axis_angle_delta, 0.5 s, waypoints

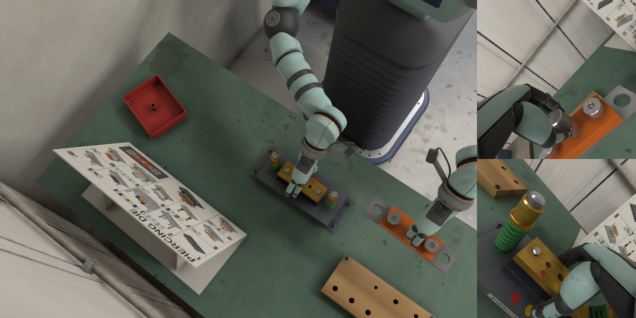R 603 61 50, 0 0 -100, 100 0 0, 66, tips 12 0 104, 18 79 105, 3 79 106. L 604 332 243, 8 0 -100, -100 0 -8, 16, tips 12 -25 104, 19 -55 105, 3 -51 105. Base. Camera 957 218 1303, -23 -25 -94, -60 79 -6

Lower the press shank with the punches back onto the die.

right position: 0.0 -1.3 9.6; rotation: 0.40 -0.91 0.10 0.1; gripper: 6.6; thumb: 0.0 0.0 0.0; index: 0.0 0.1 0.0; middle: 0.0 0.0 0.0
left position: -0.3 -2.0 0.7; gripper: 0.1; thumb: 0.3 -2.5 -1.0; index: -0.2 1.7 -0.7; middle: 0.0 0.7 -0.3
